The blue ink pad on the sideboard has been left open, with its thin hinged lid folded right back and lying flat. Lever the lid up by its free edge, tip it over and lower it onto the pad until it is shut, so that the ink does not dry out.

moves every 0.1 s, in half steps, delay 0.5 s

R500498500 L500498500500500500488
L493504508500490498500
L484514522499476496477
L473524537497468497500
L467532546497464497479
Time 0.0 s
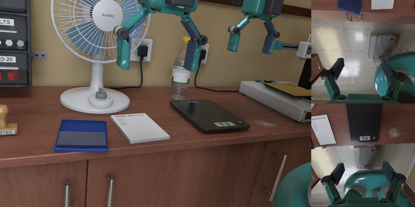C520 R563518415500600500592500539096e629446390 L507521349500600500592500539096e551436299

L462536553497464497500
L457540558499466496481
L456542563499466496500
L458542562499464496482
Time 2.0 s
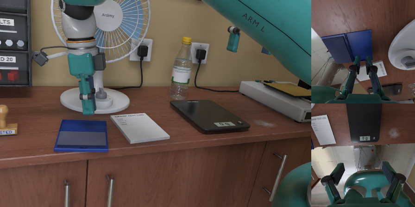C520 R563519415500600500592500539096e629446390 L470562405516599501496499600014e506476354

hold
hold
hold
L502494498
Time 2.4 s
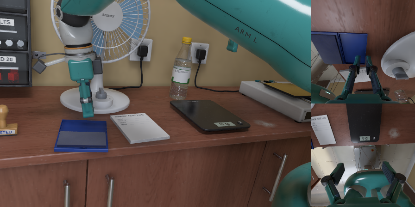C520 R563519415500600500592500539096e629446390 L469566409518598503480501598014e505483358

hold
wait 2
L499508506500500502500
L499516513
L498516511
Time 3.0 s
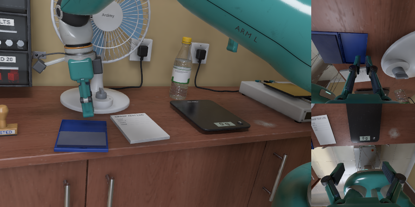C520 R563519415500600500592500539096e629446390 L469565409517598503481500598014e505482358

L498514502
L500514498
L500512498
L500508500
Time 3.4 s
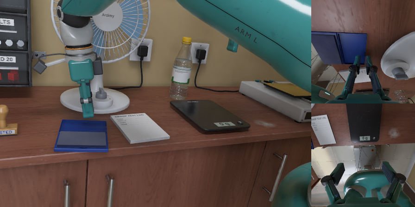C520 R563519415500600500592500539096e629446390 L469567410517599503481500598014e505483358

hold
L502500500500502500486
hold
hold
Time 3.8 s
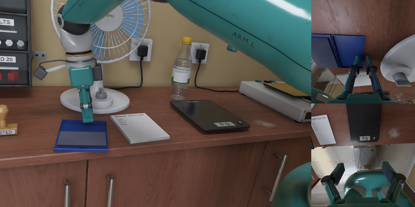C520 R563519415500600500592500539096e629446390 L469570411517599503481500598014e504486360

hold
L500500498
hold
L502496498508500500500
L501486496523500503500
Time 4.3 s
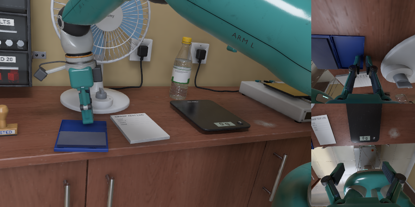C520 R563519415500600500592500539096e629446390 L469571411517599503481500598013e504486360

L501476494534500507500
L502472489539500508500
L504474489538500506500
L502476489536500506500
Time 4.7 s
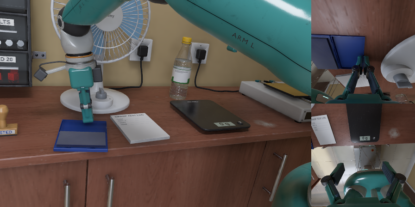C520 R563519415500600500592500539096e629446390 L469571411517599503481500598002e504486360

L502478489536500506500
L503478487536500506500
L504478483536500506500
L504480483538500506500
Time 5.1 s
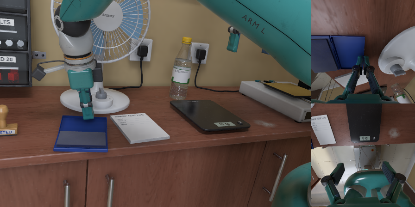C520 R563519415500600500592500539096e629446390 L469567410512596525482477596002e504475350

L502482483538502506500
L502484481536502506500
L501486485528500506530
L501492494515500503500
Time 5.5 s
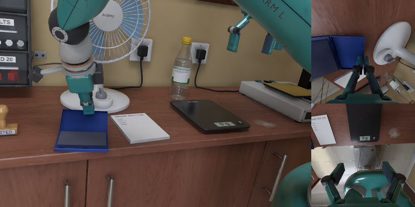C520 R563519415500600500592500539096e629446390 L470563408508586551484451586002e505467339

hold
hold
hold
hold
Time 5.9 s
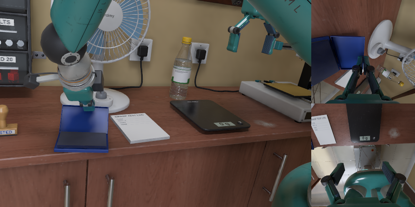C520 R563519415500600500592500539096e629446390 L470560403504569572487429569002e504465330

hold
hold
L502502500483500498500
L504506499468502495500
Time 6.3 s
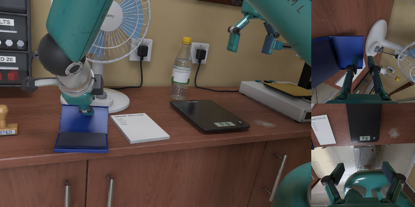C520 R563519415500600500592500539096e629446390 L470559403503564576488424564033e504465329

L500504502464500494500
L498504502464500494500
L498504502463500492500
L500504500461500492500
L500506500462498494500
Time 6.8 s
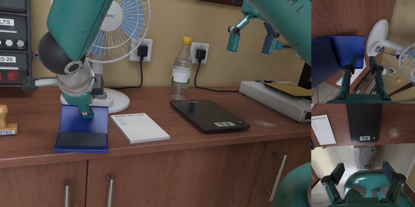C520 R563519415500600500592500539096e629446390 L471559403504568573487428568036e504465330

L500506500462498494500
L500508498462500494500
L499510496462500494500
L501510496464500494500
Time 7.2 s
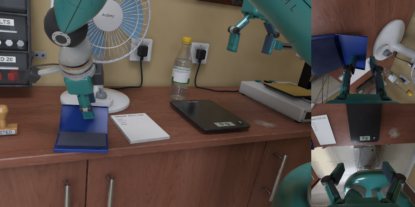C520 R563519415500600500592500539096e629446390 L471561403509585552485449585036e506465336

L501506496466500495500
L503490485479500496500
L507472474
L507464468
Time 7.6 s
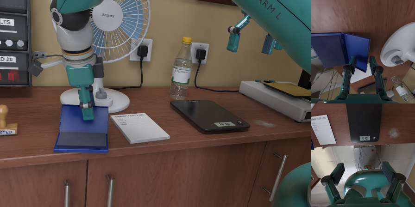C520 R563519415500600500592500539096e629446390 L471563404513596526483476596036e506469344

L505468468
L505472468
L507476466
L509478465
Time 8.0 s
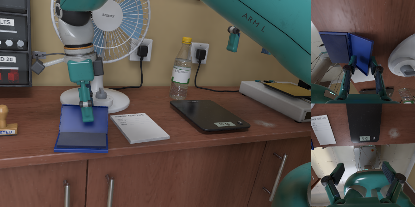C520 R562519415500600500592500539096e629446390 L471564402517598503482500598036e505475352

L506484464
L506494464
L506502464
L506510464
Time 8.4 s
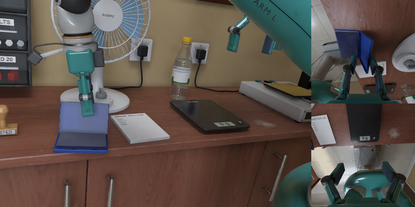C520 R563519415500600500592500539096e629446390 L472557395517599504482500598036e507468346

L507516466
L506520472
L505522476
L504526481
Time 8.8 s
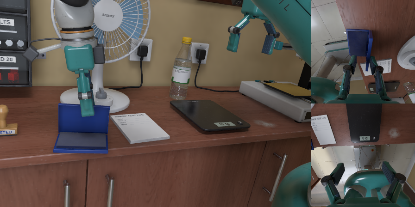C520 R563519415500600500592500539096e629446390 L474554388517598504482499598036e509463340

L502526483
L502524489
L503522493
L503518493
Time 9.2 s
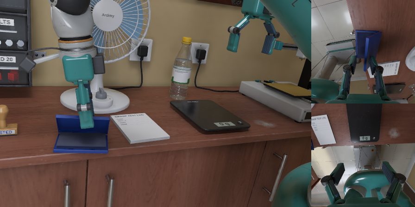C520 R563519415500600500592500539096e629446390 L475558380517598504482500598036e509462336

L501514496
L500510498
L500508498
L500506498
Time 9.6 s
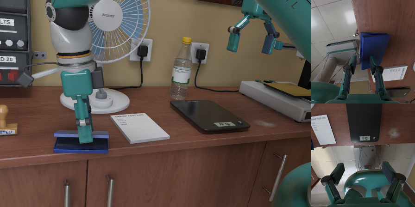C520 R563519415500600500592500539096e629446390 L475564377517598503482500598036e507463336

R500498498
hold
hold
L502480498
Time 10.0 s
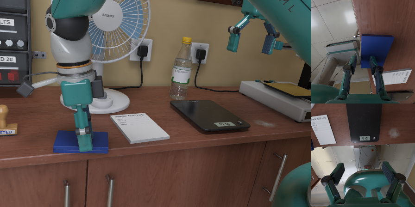C520 R563518415500600500592500539096e629446390 L476568376517598503482500598036e506464336

L502454498498498500512
L501426496
L504412491500500500539
L509414484
L511424475500500498540
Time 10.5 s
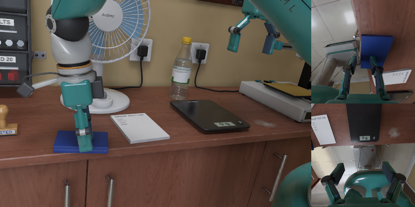C520 R563519415500600500592500539096e629446390 L476568376517599504482499598036e506465336

L513440473498500498532
L511458475
L505480485
L501494496
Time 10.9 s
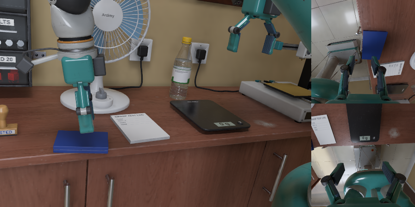C520 R563518415500600500592500539096e629446390 L476554375516599504481499598051e511458332

L500498500
hold
hold
hold
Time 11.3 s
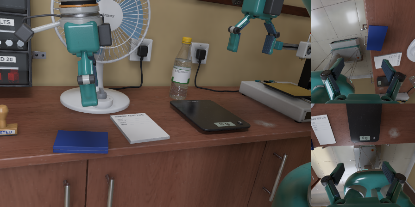C520 R563518415500600500592500539096e629446390 L479541370517599503482500598096e518451327

hold
hold
hold
hold
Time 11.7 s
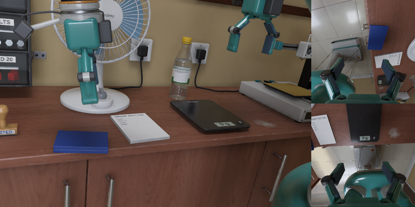C520 R563519415500600500592500539096e629446390 L479541369517599503482500598096e518451326

hold
hold
hold
hold
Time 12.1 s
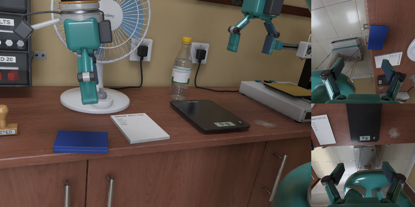C520 R563518415500600500592500539096e629446390 L479541369517599503482500598096e518451326

hold
hold
hold
hold
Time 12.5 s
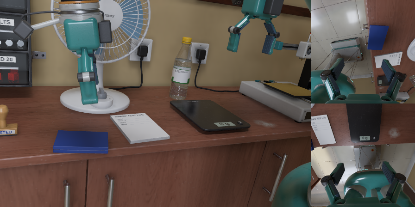C520 R563518415500600500592500539096e629446390 L479541369517599503482500598096e518451326

done
